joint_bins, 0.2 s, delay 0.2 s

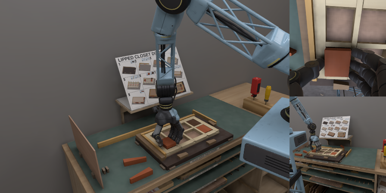R joints -28 52 -30 119 58 27 58, 600 31 938, -3 -1 -100, -25 -97 2, 56, tips 0 -42 176, 30 38 178, 0 38 178, -30 38 178. Torso joints 700. Base. Camera -25 807 1610, 64 -65 -40, -72 -69 -5

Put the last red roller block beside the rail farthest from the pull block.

128 128 128 128 128 128 128 108 128 125 128 128 130 128 128 130 128 128 130 128 128 128 128 128
